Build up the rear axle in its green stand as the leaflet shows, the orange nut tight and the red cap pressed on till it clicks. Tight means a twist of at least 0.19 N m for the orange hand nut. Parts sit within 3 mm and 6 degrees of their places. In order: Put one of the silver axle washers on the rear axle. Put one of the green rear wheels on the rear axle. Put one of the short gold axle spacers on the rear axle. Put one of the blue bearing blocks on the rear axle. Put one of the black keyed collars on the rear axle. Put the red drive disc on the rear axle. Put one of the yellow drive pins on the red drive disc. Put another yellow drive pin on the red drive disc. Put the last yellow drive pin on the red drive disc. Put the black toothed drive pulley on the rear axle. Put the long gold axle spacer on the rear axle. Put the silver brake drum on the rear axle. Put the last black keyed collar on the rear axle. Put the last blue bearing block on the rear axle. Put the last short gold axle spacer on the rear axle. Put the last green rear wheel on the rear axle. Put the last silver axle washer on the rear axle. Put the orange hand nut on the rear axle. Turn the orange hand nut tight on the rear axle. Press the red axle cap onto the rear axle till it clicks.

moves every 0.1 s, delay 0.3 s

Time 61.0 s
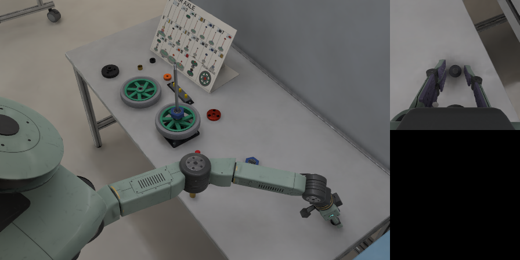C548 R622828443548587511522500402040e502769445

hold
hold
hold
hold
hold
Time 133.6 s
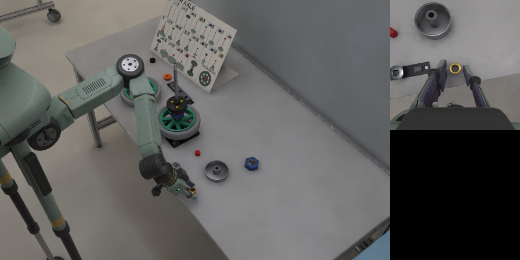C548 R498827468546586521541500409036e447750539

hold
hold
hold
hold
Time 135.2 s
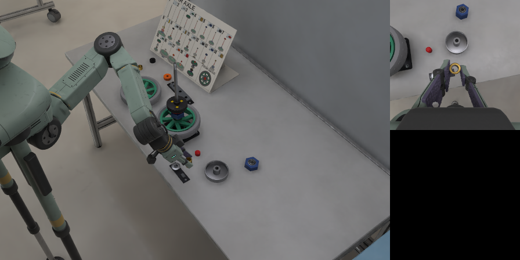C548 R494799487546587520541500409021e423733555

R494460534e466494512
R494461534
R494461533
R494459534
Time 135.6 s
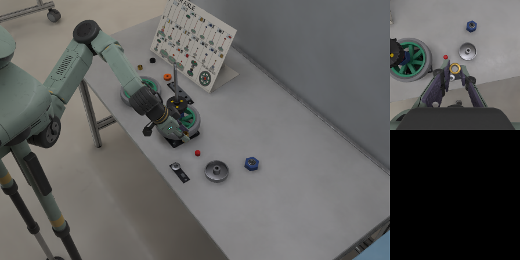C548 R491781501546587520541500409021e406729561

R493460533
R494460534
R494460534
R494460534
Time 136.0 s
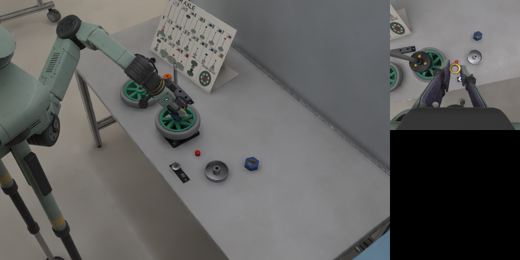C548 R489766514546587520541500409021e396727563

R494460533
R494461532
R494463531
R495474527
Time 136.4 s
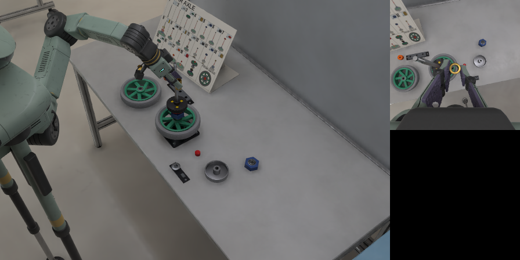C548 R486748529545587520541500409021e387724564

R496486520
R498496511
hold
hold
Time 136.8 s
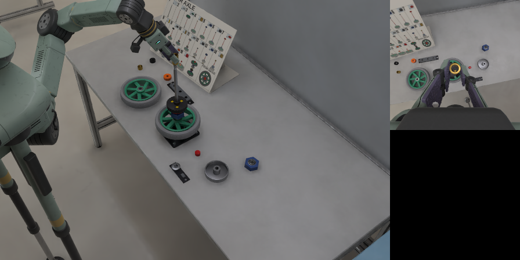C548 R483733543545587520541500409021e382721563

hold
R500508500e501507503
R500515500
R500519500
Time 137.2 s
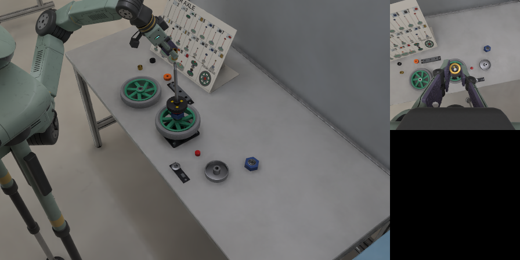C548 R483732544545587521541500409021e381722563

R500520500
R500524500
R500530500
R500539500
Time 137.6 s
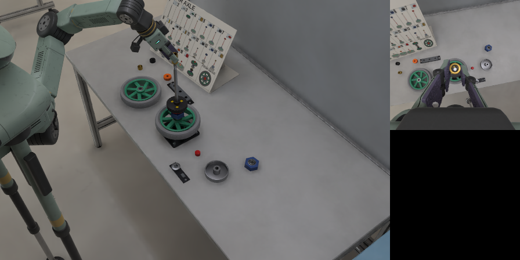C548 R483737544545587521541500409021e381725565

R500544500
R500550500
R499552500
R499550499
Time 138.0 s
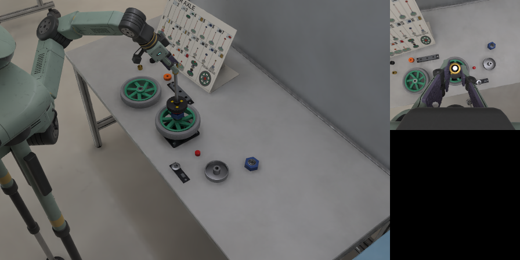C548 R483753544545587521541500409021e378734568

R500543499e498524504
R500532500
R499521500
R499510500
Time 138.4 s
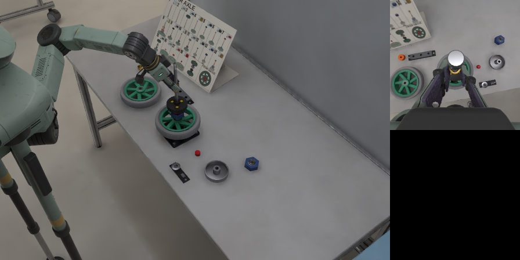C548 R483772544546587521541500409021e376742570

hold
hold
R500501500500500500512
hold
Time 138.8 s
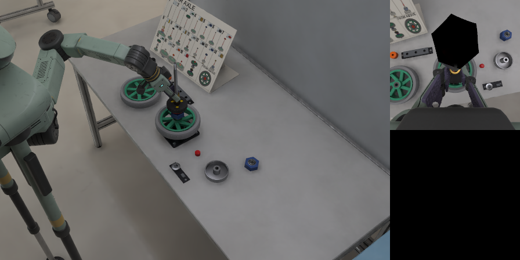C548 R483783544546587521541500409021e375748571

hold
hold
R496494498
R489486495
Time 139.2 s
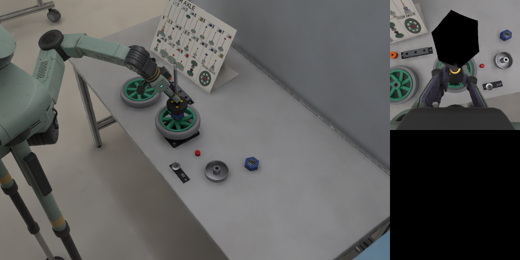C548 R483783544546587521541500409032e375748571

R479482488500500500540
R471484479500500500540
R476494470500500500540
R495509463500500500540
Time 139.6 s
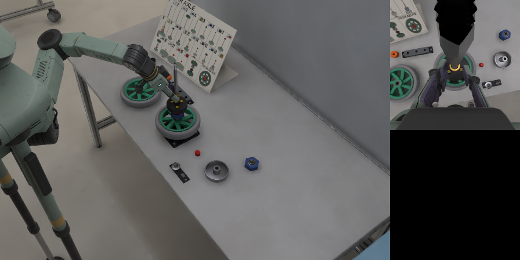C548 R479779543546586521541500409033e372745570

R512521460500500501540e537496501
R519525461500500501540e547498499
R522525463500500500540
R524524465
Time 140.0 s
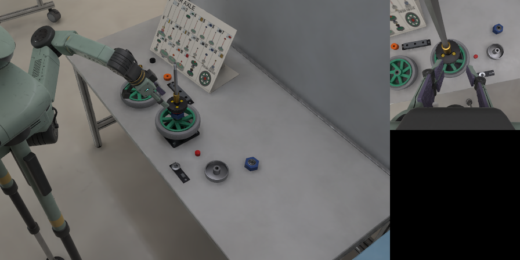C548 R472778531546586521541500409055e372742570

R528525466
R530526468
R533526472499500500500e548510486
R535525475e545515485
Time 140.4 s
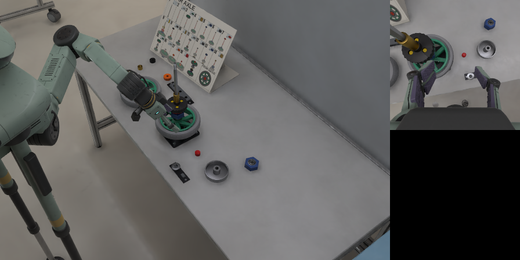C548 R482789515546586521542501409090e393741568

R538525478
R539525481
R540524484
R541524487
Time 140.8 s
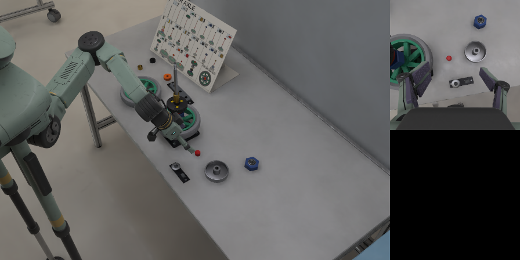C548 R498801502545587521542500409103e419746560

R537521490
R529516493
R519509496
R508503499
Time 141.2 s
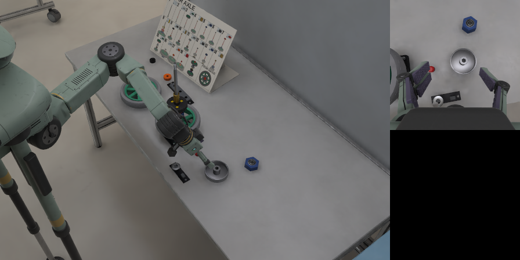C548 R515812495545587521542500409103e433751552

hold
hold
R500510501
R500521500e501514500
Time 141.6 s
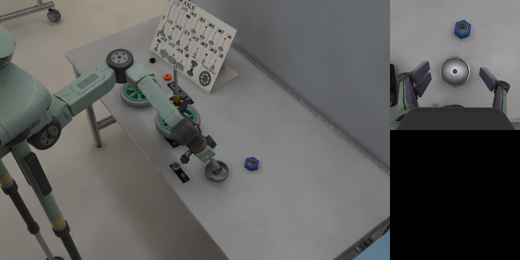C548 R522815493545587521542500409103e436753549

R500526500e501517500
R500525500
R500518500
R499512500
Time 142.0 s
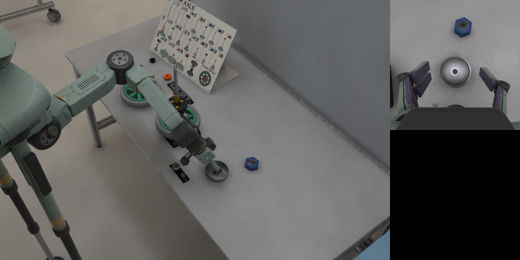C548 R522819493546587521542500409103e436755550

R500507500
R500504500
R500502500
R499500500500500500476
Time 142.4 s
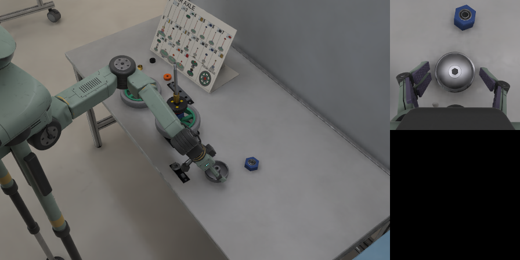C548 R522828493546587521542500409103e437760549

hold
R500500500
hold
hold
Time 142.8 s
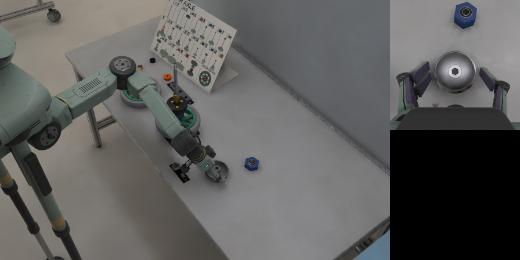C548 R522829493546587521542500409102e437760549

hold
hold
hold
R500498500
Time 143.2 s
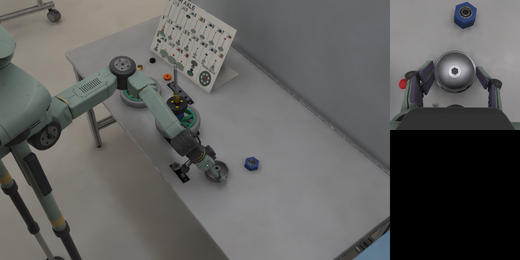C548 R522829493546587521542500409089e437760549

R499488502
R498474504
R493461509
R489455514500499500500e484479512
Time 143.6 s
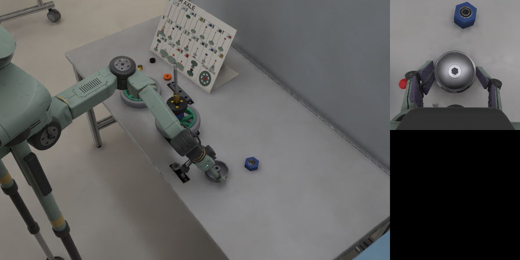C548 R522829493545587521542500409089e437760549

R487451518
R487452519500498500500
R487451520
R486451520500498500500
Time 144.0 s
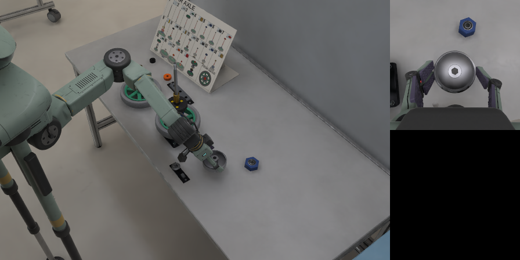C548 R519814497545587521542500409089e432753553

R486451519
R487450519501499500500e480481506
R486450520501498500500e480482505
R486451520
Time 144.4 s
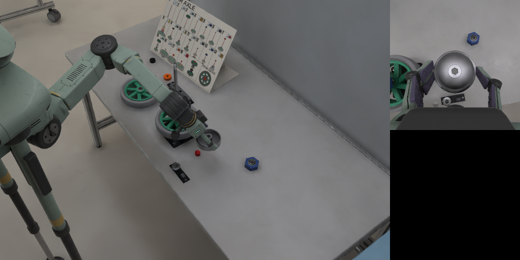C548 R512791506545587522545500410089e420739558

R487450520500498500500
R487449520
R486451520500498500500
R486451520
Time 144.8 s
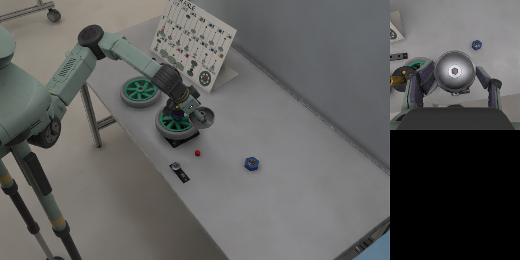C548 R506770515544587523546500411089e411731560

R485451521
R484453522501498499500
R483454525e483488500
R481457527500498500500
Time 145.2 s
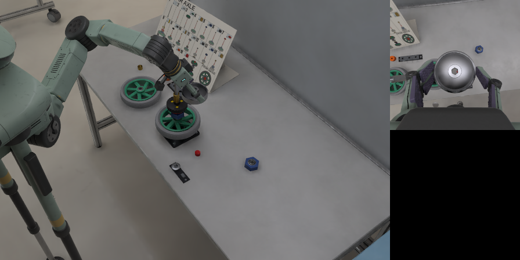C548 R500749523543587523548500412089e403723560

R478467532
R476479534500498500500
R480494528
R486506519501499500500
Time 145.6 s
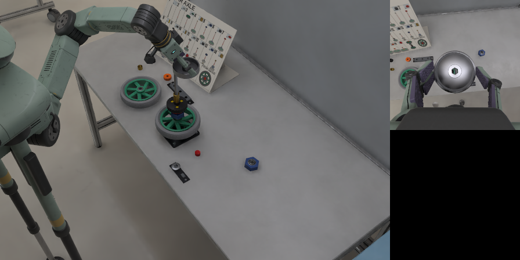C548 R492731534543587525550500413089e395719561

R493507509
hold
hold
hold
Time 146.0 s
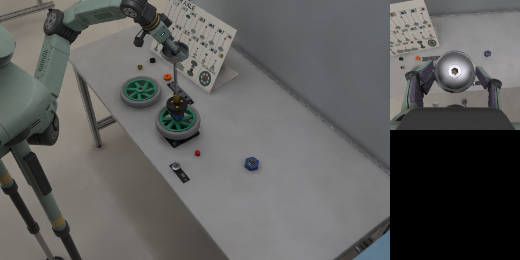C548 R484730545543587526551500414089e387722563

R501508500
R501516500
R500518500
R500517500
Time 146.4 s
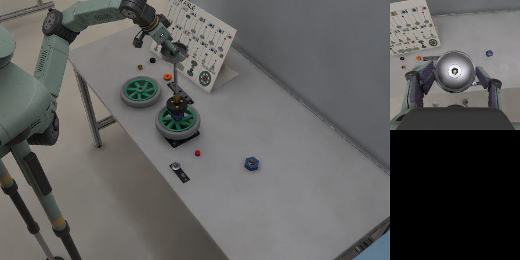C548 R484730545543587526551500414089e387722563

R500517500
R500517500
R499518500
R499520499
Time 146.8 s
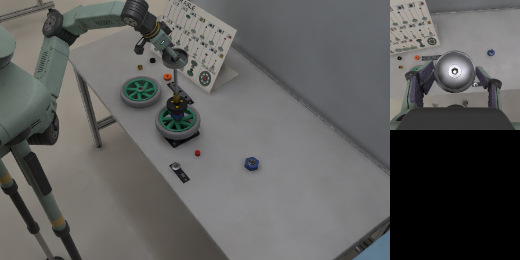C548 R484738545543587526551500414089e386726565

R500522499e498515505
R500525500
R500534500
R499543500
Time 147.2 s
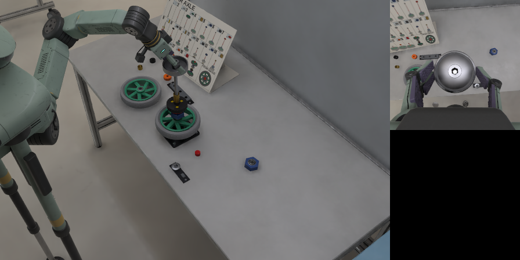C548 R484747545543586526551500414089e384732567

R499546500
R500540500
R500530499
R499518499e500513502
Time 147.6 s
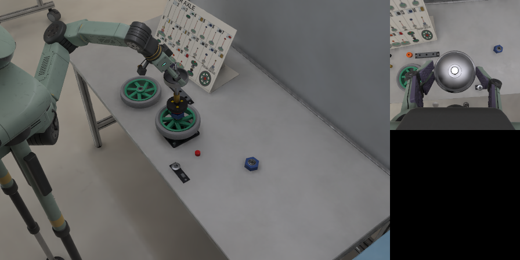C548 R484761545543586526551500414089e383738569

R499509500e499510502
Re499504501
hold
hold
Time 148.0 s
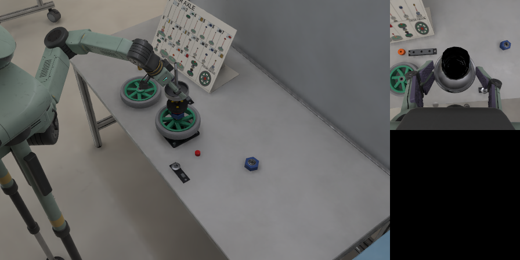C548 R484776545543586526551500414089e381746571

R500501500500500500511
hold
R500501500
hold
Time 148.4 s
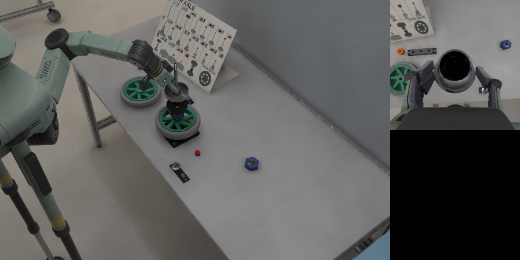C548 R484776545543586526551500414089e381746571

hold
hold
R496495497
R488485493
R476479489500500500460
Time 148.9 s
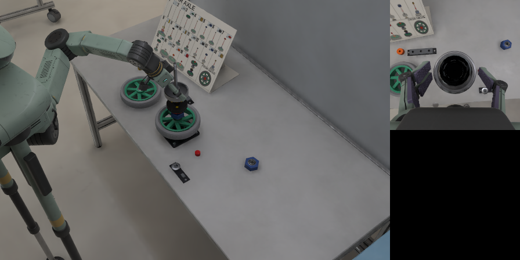C548 R484776545543586526551500414100e381746571

R464478486500499500460
R462482498500496501460
R469487520500492501460
R482494539499489500460
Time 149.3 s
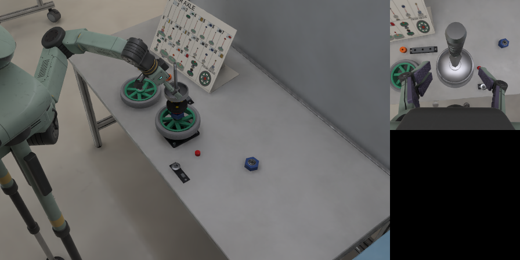C548 R477769541543586526552500414098e375742570

R498500549499488500460
R506507550500489501500e497507501
R504513550501489501500
R499519551500489500500
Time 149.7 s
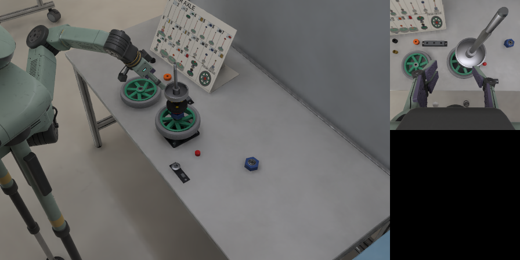C548 R466765549541586530560500420071e365742569

R495521549500489500500
R494522548501489500500
R493524547501489500500
R492525547501489499500
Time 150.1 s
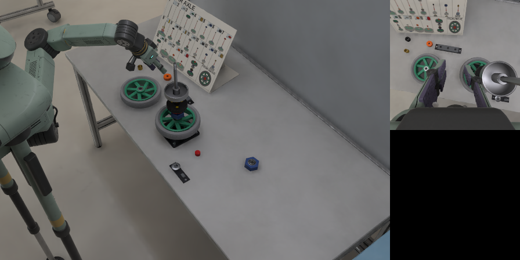C548 R467770570534587536572500431040e363746569

R492524546501489499500e496514500
R492525546501489500500e499515501
R491525546500490500500
R491525547500490500500
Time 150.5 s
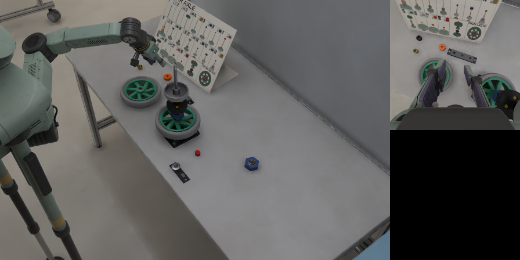C548 R463781594527587542584500445040e359752569

R491526546501489500500
R492525546501489500500
R491525546501489500500
R492524545501490500500
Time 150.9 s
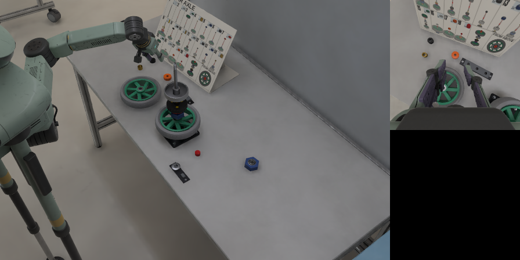C548 R459792614520587545591500459040e360757570

R492525546501490500500e515512502
R492525545501490500500e518513502
R492524545501489499500e519513501
R493521540501490499500e520507501
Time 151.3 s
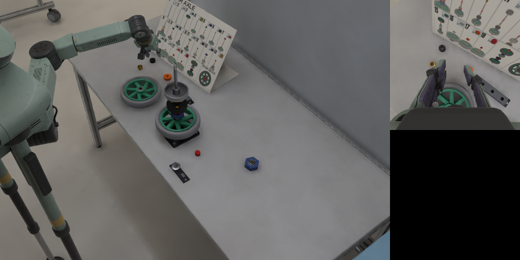C548 R455801631513587547596500472040e363760570

R494518532501493500500e519505501
R496511521501496500500e512505500
R499505508501498500500e506504500
R501501502e502501500
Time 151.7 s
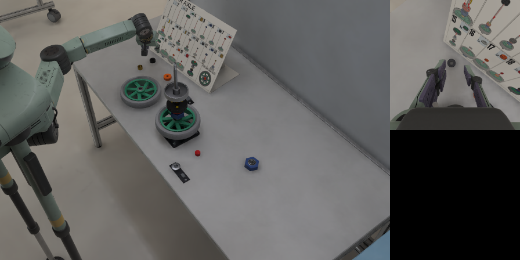C548 R451813652506587549599500489040e374765571

hold
hold
R500511500500501500500
R499522499500502500500
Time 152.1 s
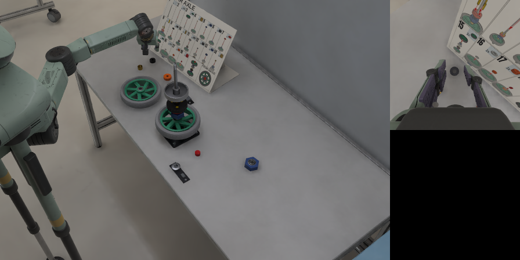C548 R451815655504587549600500491040e376766571

R498527499
R499523500
R500517500500501500500
R501512499
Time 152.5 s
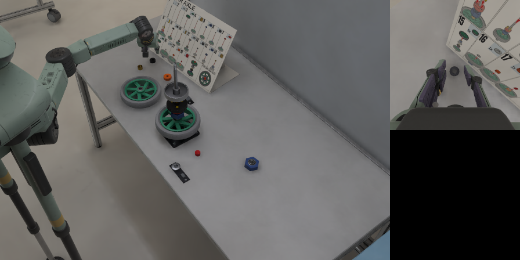C548 R450821655505587549599500490040e374769571

R500507500
R500504500
hold
hold
